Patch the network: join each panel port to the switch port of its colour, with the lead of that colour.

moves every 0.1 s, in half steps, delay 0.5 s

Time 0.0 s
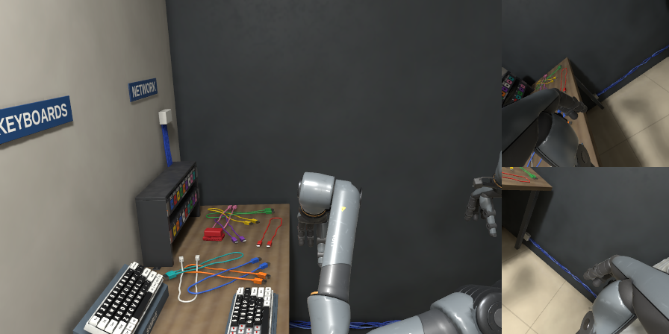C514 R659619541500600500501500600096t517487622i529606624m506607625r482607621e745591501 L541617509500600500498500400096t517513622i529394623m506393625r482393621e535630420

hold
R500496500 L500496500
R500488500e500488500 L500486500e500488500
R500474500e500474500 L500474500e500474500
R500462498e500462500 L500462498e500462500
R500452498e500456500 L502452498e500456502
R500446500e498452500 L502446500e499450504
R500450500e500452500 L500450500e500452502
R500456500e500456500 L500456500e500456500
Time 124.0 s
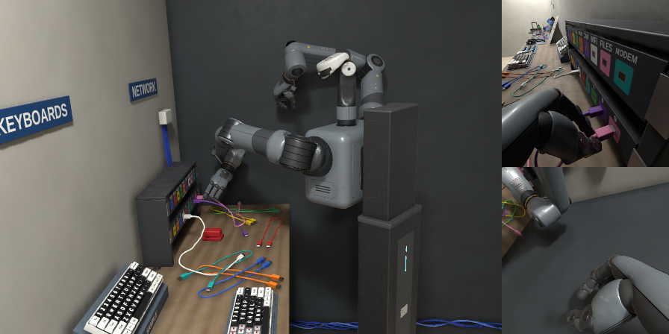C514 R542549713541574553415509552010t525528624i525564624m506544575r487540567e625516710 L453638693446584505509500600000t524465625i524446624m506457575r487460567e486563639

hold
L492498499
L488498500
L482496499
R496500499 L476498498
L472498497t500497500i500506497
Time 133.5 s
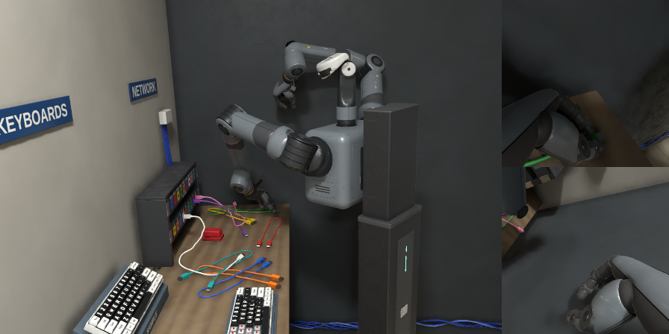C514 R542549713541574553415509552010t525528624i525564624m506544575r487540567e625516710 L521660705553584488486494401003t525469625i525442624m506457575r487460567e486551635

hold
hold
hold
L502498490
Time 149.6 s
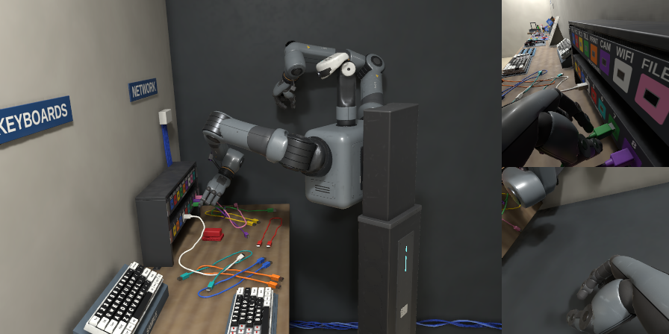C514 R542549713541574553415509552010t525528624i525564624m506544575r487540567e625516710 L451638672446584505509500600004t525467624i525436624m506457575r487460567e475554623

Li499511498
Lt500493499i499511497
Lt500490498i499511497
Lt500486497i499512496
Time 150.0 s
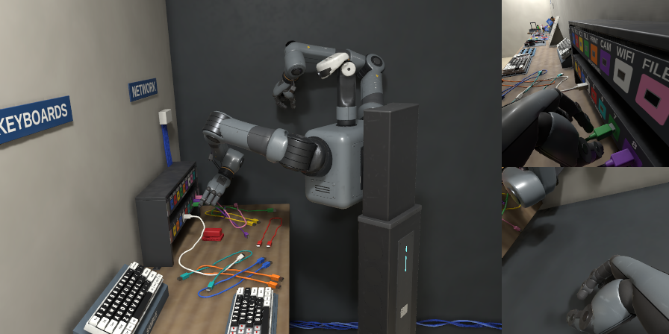C514 R542549712541574553415509552010t525528624i525564624m506544575r487540567e625516710 L451638671446584505509500600008t525471624i525436624m506457575r487460567e475554623

Lt500483495i499514494
Lt500480493i499517492
Lt501479491
hold
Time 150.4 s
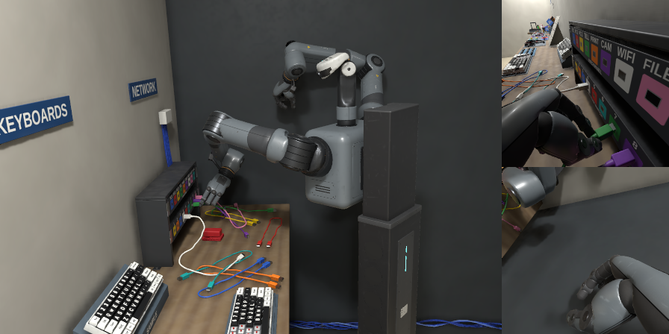C514 R542549712541574553415509552010t525528624i525564624m506544575r487540567e625516710 L451638671446584505509500600000t525465625i524445624m506457575r487460567e475554623

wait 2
L492500501
L486500499
L480500498t500497499i499505498
L476500500t501495498i500507496
L471502501t501492498i499508496
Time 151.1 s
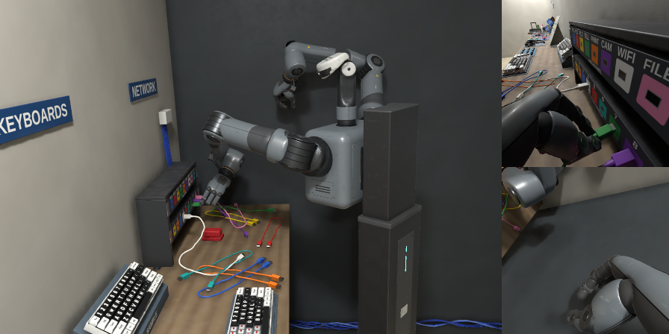C514 R542549712541574553415509552010t525528624i525564624m506544575r487540567e625516710 L451638671446584505509500600000t525463624i524446624m506457575r487460567e475554623

L469502503t502488496i499511494
L463502502t503485496i499515493
R489502502 L459502503t504482494
hold
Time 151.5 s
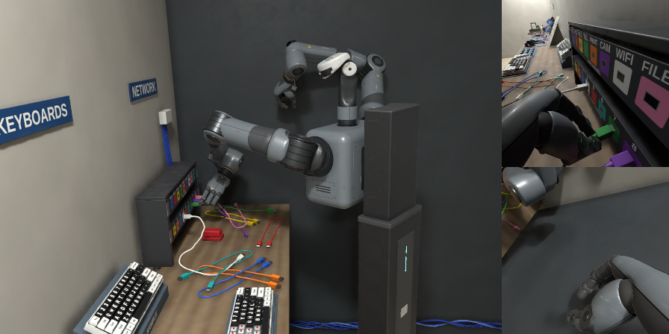C514 R543548712540574553415509552010t525528624i525564624m506544575r487540567e625516710 L451637671446584505509500600000t525464624i524445624m506457575r487460567e475554622

hold
L475502502
L487502502
L491502503
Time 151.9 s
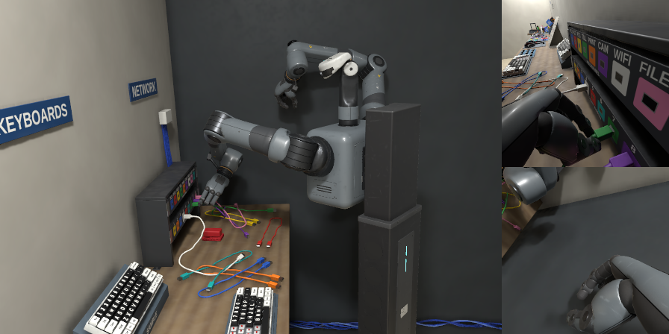C514 R544548712540574553415509552010t525528624i525564624m506544575r487540567e625516710 L450637671447585505509500600000t524464624i524446623m506457575r487460567e475554622

Lt501497499i500505499
L489500502t502494498i499508498
R498500500 Lt503492497i499512496
L489502502t503505499i500500499
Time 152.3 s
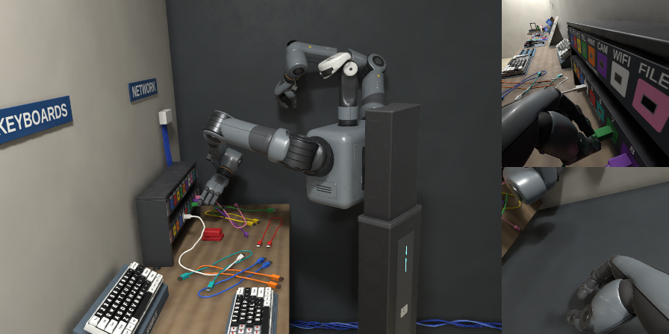C514 R543548712540574553415509552010t525528624i525564624m506544575r487540567e625516710 L450637671446584505509500600000t524464624i524445623m506457575r487460567e475554622

Lt504513498i501492500
Lt505516497
Lt502516498i501492500
Lt498502501i501492499
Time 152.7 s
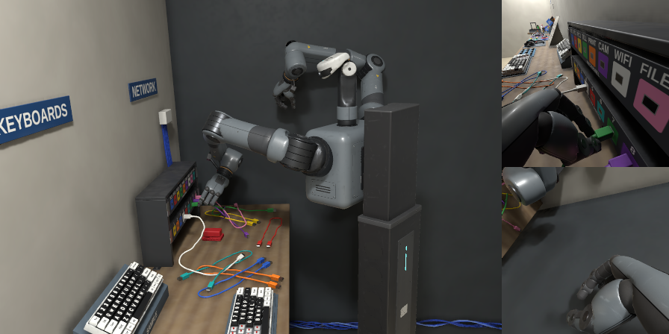C514 R542548712540574554415509552010t525528624i525564624m506544575r487540567e624516710 L450637671446584505509500600000t524465624i524446624m506457575r487460567e475554622

Lt495495503
Lt493489503i500498500
Lt497492502i500502501
Lt501497500
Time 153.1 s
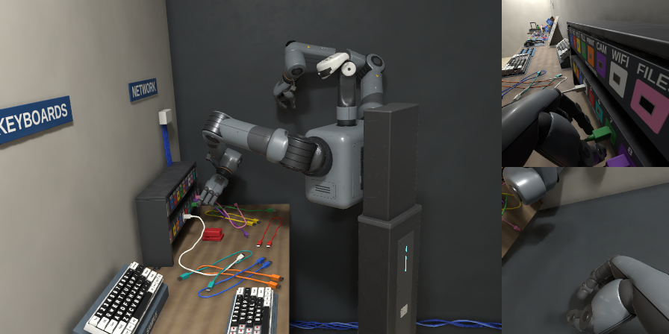C514 R542549712540574554415509552010t525528624i525564624m506544575r487540567e624516710 L449637671446584505509500600013t529478622i525439624m506457575r487460567e475554622

Lt503501499i500502501
Li500501501
hold
hold
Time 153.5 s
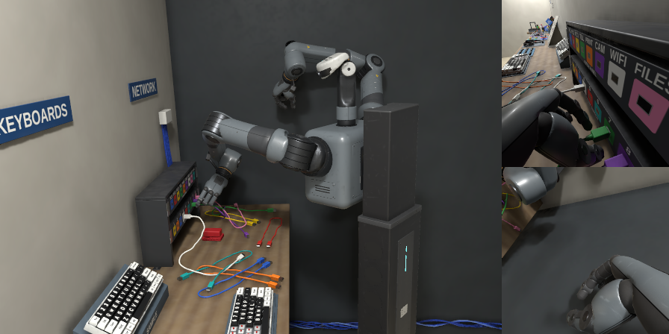C514 R542549713541574553415509552010t525528624i525564624m506544575r487540567e625516710 L449638671446584505509500600011t523472625i525433623m506457575r487460567e475554622

L506498499
L511498498
hold
L502500500
hold
